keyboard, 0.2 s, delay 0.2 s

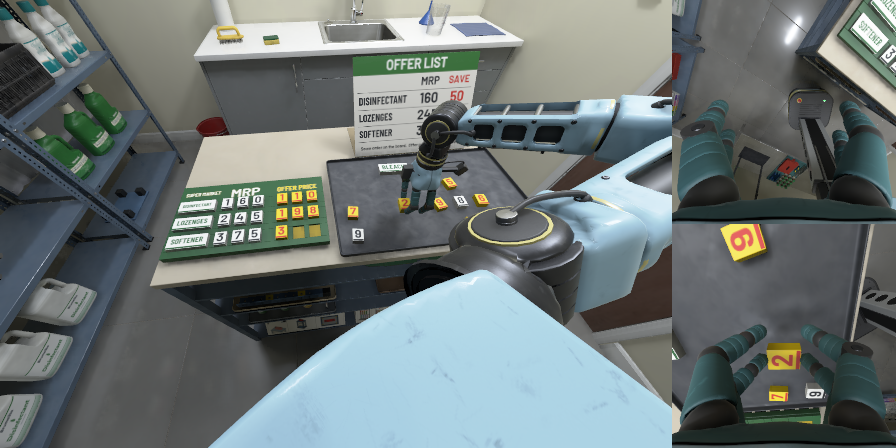R 206 454 397, 1 100 0, 2 0 -100, 35, tips 19 -26 131, 19 25 131, -19 26 131, -19 -26 131. L -479 251 74, 0 100 0, 77 0 64, 112, tips 19 66 131, 19 -66 131, -19 -66 131, -19 66 131. Base. Head -40 54. Camera 528, 0 81 58, 100 0 0

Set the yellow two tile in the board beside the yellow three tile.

R> a46 s10 q1 ring 0 0 1
